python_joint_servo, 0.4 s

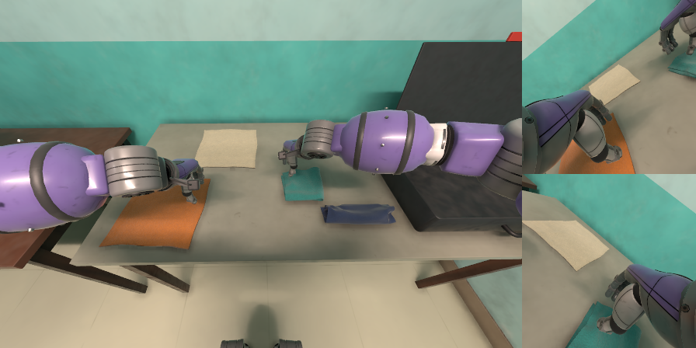R joints 108 38 -103 101 44 -56 70, 571 -94 87, 1 1 -100, 98 18 1, 40, tips 15 19 124, 21 74 125, 4 74 125, -13 75 122. L joints 99 63 -90 133 37 -74 78, 449 181 123, 1 0 -100, -100 0 -1, 50, tips 15 -15 124, 21 -79 125, 4 -79 125, -13 -80 122. Torso joints 438. Base. Head 0 49. Camera 162 0 518, 66 0 -75, 0 -100 0
right.servo_j([1.886, 0.669, -1.793, 1.756, 0.775, -0.974, 1.226])
right.gripper.move(0.040)
right.move_thumb(0.015, 0.019, 0.124)
right.move_index(0.021, 0.074, 0.125)
right.move_middle(0.004, 0.074, 0.125)
right.move_ring(-0.013, 0.075, 0.122)
left.servo_j([1.722, 1.098, -1.577, 2.328, 0.649, -1.294, 1.369])
left.gripper.move(0.050)
left.move_thumb(0.015, -0.015, 0.124)
left.move_index(0.021, -0.079, 0.125)
left.move_middle(0.004, -0.079, 0.125)
left.move_ring(-0.013, -0.080, 0.122)
torso.move(0.438)
base.move(0.000, 0.000, 0.000)
head.move(0.001, 0.852)

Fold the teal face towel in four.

right.servo_j([1.807, 0.575, -1.827, 1.681, 0.641, -1.074, 1.419])
right.gripper.move(0.028)
right.move_thumb(0.016, 0.029, 0.123)
right.move_index(0.021, 0.069, 0.125)
right.move_middle(0.004, 0.071, 0.125)
right.move_ring(-0.013, 0.073, 0.122)
left.servo_j([1.721, 1.098, -1.578, 2.327, 0.647, -1.293, 1.370])
left.move_thumb(0.015, -0.014, 0.124)
